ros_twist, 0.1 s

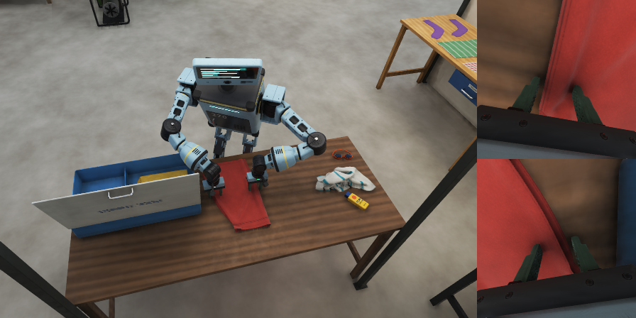R 512 59 22, -2 5 -100, 51 -86 -5, 50. L 395 257 20, 2 -4 -100, 51 -86 4, 54. Base. Camera 1459 440 1488, -64 -17 -75, -29 96 3

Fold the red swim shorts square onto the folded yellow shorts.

right_twist: {linear: {x: 0.001, y: 0.006, z: -0.029}, angular: {x: 0.00, y: 0.00, z: 0.00}}
right_gripper: {position: 0.050}
left_twist: {linear: {x: 0.000, y: 0.001, z: -0.027}, angular: {x: 0.00, y: 0.00, z: 0.00}}
left_gripper: {position: 0.054}
cmd_vel: {linear: {x: 0.000, y: 0.000}, angular: {z: 0.00}}
